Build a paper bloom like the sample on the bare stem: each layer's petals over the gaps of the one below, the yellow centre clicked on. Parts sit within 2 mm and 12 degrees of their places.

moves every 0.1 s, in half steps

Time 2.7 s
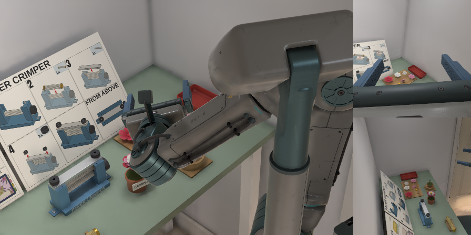C539 R481684498500508600597475502110e554629433

hold
R500502502498500500500
R498506508496502501500
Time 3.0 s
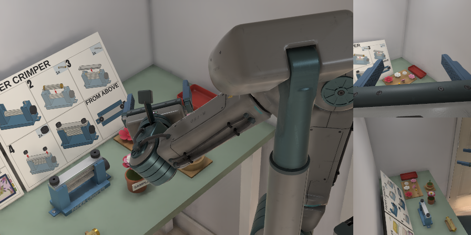C539 R481684498500508600597475502110e554629433

R497514516491504504500
R493524525485506505500
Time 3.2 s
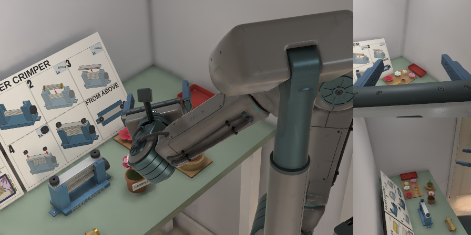C539 R481685500501511599597476501110e553629433

R488532536478506508500
R486540546472508508497
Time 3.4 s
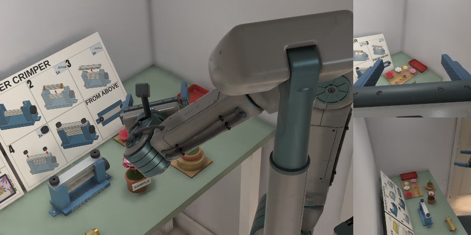C539 R479689503503518598598479501110e550629434

R485548552467510512500
R482552556465512511495
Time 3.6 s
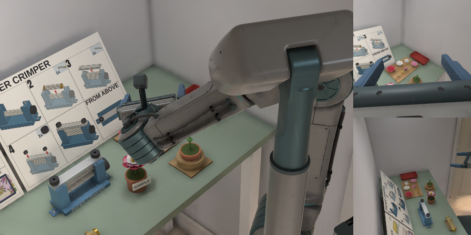C539 R478693508506529595598482499110e547628436

R480552555463512511500
R480552555463512513500
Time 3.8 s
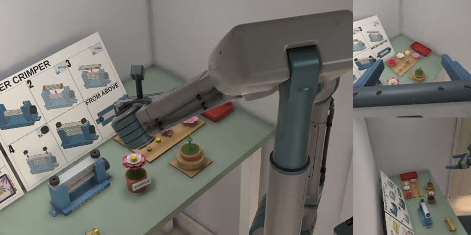C539 R476699514509541591599486496110e543628438

R480552555463510513500
R482552556465510513500
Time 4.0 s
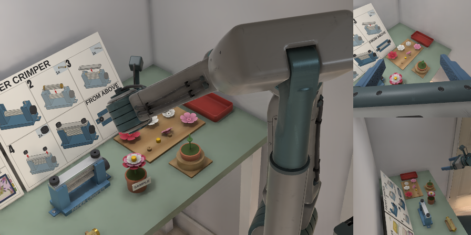C539 R474704520511553584599489494105e538628440

R483550554465510511500
R482548549467510512497
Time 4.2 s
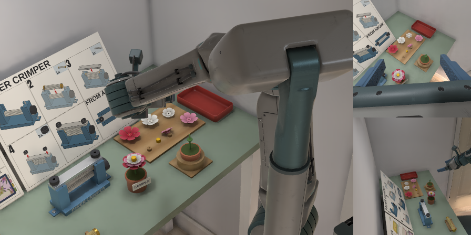C539 R472710525512564576599492491105e533628443

R483542543469510510500
R486534536476508509500
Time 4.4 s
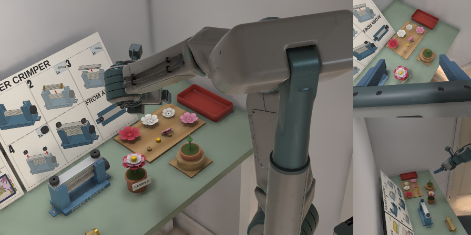C539 R470714530512572568599495487102e528629447

R490524527482504507500
R494516517489502504500
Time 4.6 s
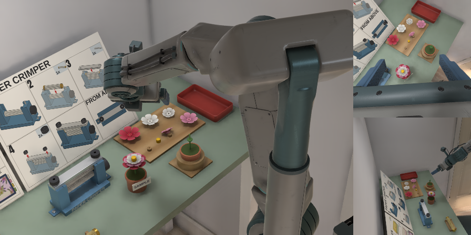C539 R469717533512577563599496486102e526630449

R498508508493502503500
hold
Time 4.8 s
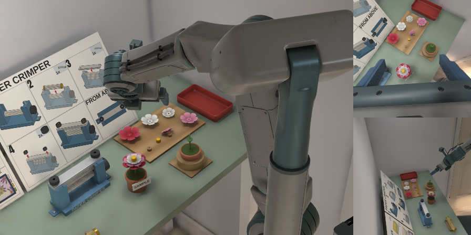C539 R469718534512579560599497485102e524630450

R500500500
hold
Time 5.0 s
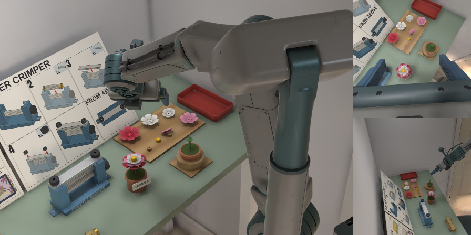C539 R469718534511579560599497485102e525630450

hold
R499504504
R498508510498502500496
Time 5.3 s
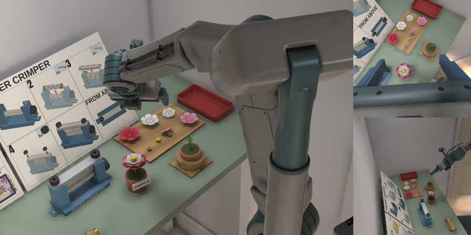C539 R469719534512579560599497485102e523630451

R494518521494502501500
R489530532491502502495
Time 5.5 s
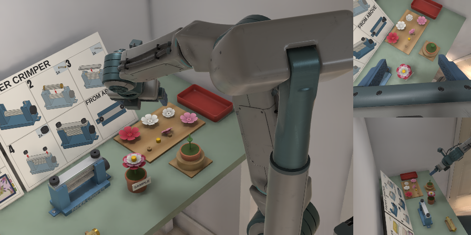C539 R468720536512580559599497484098e522631452

R484546548489504504500
R479558561485506505494
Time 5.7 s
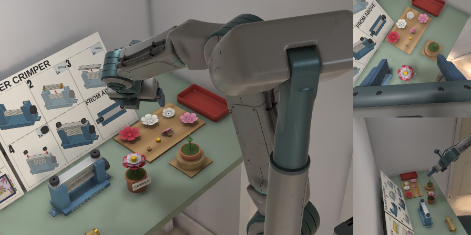C539 R467724540512582556599497483093e518632456

R475566570480506506500
R474570576480506508496
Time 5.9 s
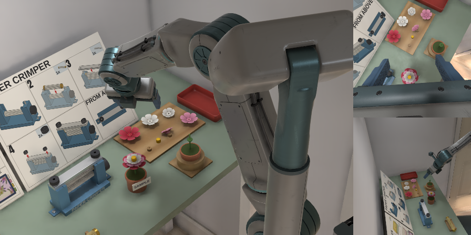C539 R464731547511586549598498481087e512636463

R474574578482506507500
R474576578485506505500
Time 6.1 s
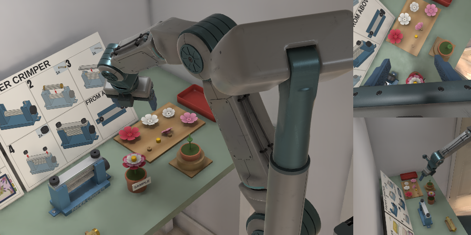C539 R461739555511590543598499479083e507641472

R472578576487504505500
R474578574491504504500
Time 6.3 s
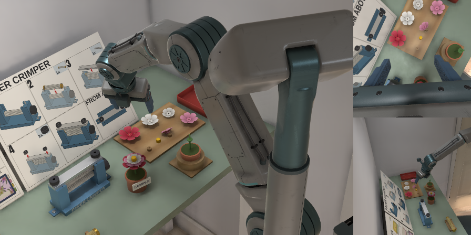C539 R458747563510592538597499477083e502647481

R476580575495502503500
R475582572498500502497
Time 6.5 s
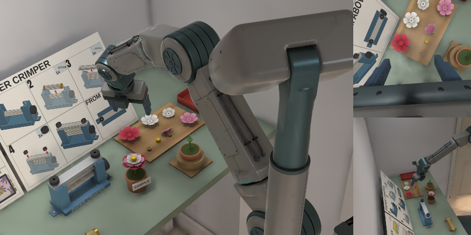C539 R456755570510593536597499476083e498655489

R477580571500500502497
R478578567
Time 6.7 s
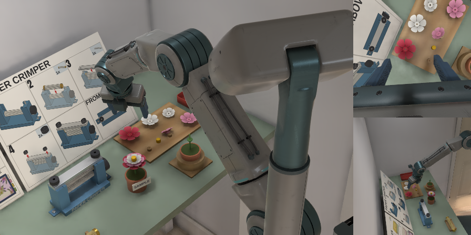C539 R453764577509593535597499476080e495663496

R484572550
R488564528
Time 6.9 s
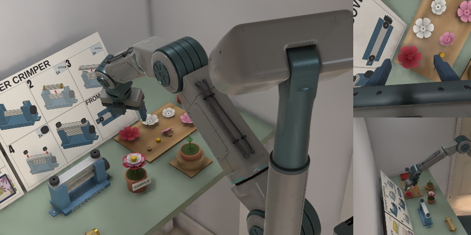C539 R452772583509593535597500475080e493670502

R496548511
R499532504
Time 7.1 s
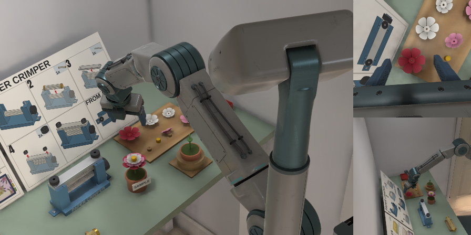C539 R451777584509593535597500476080e491674504

R500518500
hold
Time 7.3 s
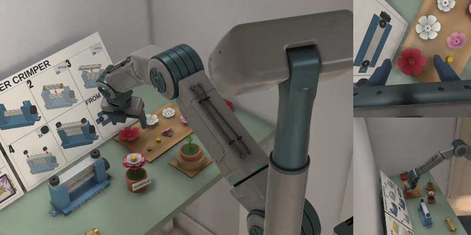C539 R451779584509593536597500476080e491675504

hold
hold
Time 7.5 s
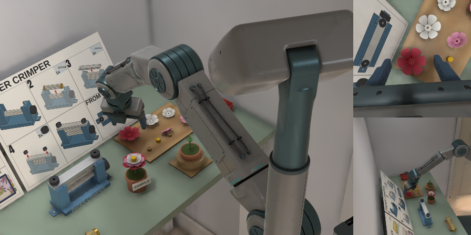C539 R451779584509593536597500476080e491675504

R498506500
R498514500
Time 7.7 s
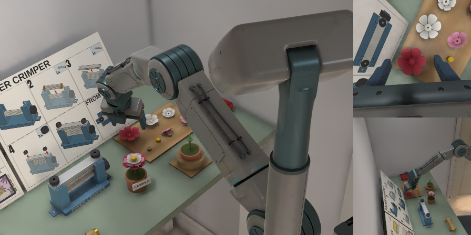C539 R451780584509593536597500476080e490676504

R496528499
R496534499500500500495
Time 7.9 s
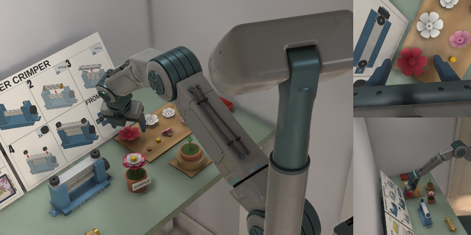C539 R450784584509593536597500476080e489678505

R498532500
R500522500
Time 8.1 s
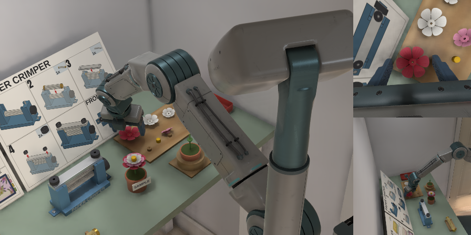C539 R450786584509593536597500476075e489679505

hold
R500504500
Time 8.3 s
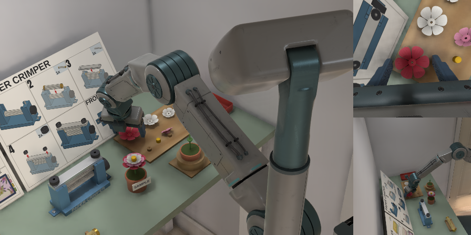C539 R450787584509593536597500476075e488680506

hold
R500500500500500500486
